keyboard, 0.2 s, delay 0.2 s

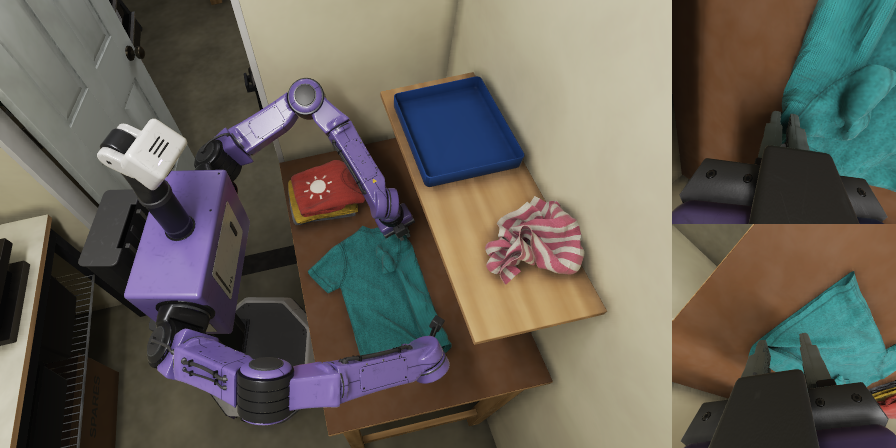R 104 1128 289, 0 97 24, -96 -7 28, 40. L 102 1169 673, 28 95 10, -88 30 -35, 11. Base. Camera 1223, -7 85 52, 100 8 0

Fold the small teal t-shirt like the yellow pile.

R> a16 w3 k4 q6 l1 z5 L> a12 f8 s6 x10
